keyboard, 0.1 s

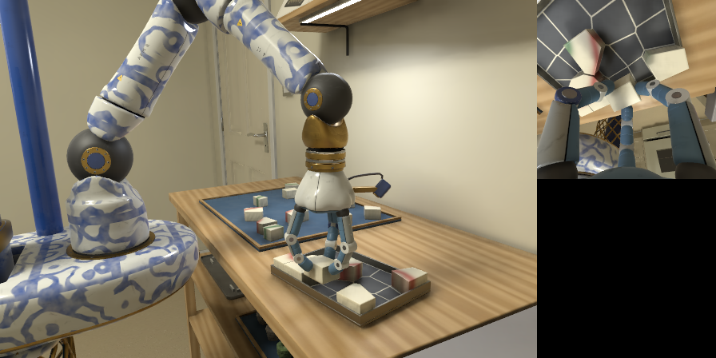R 77 248 560, -3 100 1, -43 0 -90, 33, tips 0 -27 146, 19 11 146, -22 14 146. Base. Camera 310, -1 19 98, 100 4 0

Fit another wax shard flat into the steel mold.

> f4 x15
